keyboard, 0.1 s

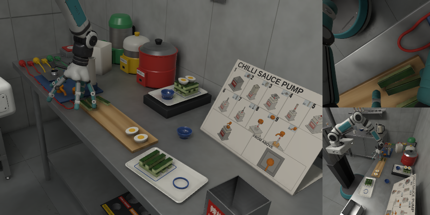R -325 606 1125, -24 95 -19, 74 31 60, 158, tips 0 -90 147, 113 -37 129, 53 72 147, -53 73 146, -113 -37 129. Camera 672, 3 48 87, 100 -5 0

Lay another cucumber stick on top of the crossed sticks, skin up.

> d1 s1
